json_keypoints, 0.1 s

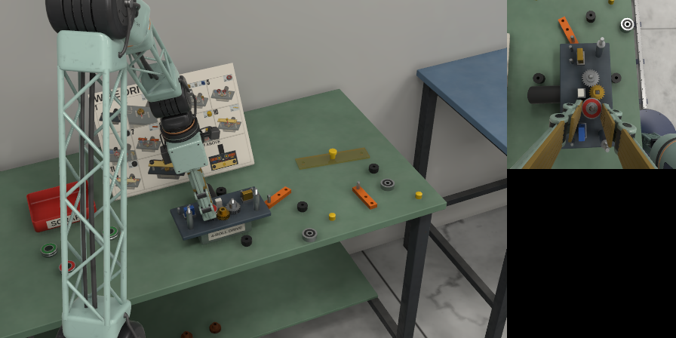R 473 -346 101, -3 -17 -99, -99 16 0, 40. Base. Camera -893 1 1298, 75 -26 -61, -36 -93 -4
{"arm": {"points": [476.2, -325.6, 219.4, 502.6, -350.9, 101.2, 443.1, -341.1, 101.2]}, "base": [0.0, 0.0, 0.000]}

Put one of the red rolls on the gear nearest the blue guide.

{"arm": {"points": [476.0, -325.6, 219.4, 510.1, -352.2, 101.2, 435.6, -339.8, 101.1]}, "base": [0.0, -0.2, 0.000]}
